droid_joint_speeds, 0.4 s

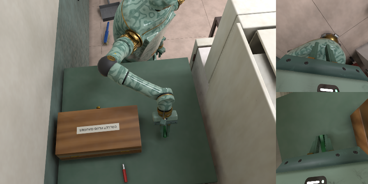R joints -4 126 14 100 111 -74 -82, 592 -507 909, 33 -37 -87, -74 -67 0, 18. L joints -15 36 -53 84 -5 -44 -14, 38 255 320, -1 0 -100, 99 -16 -1, 24. Torso joints 126. Base. Camera 780 -917 2086, -32 38 -87, 79 62 -2

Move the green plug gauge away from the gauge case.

[0.15, 0.29, 0.05, 0.70, 0.03, -0.07, 0.84, 1.00, 0.00, 0.00, 0.00, -0.01, 0.00, 0.00, 0.00, 0.78, 0.002, 0.000, 0.000, 0.000]
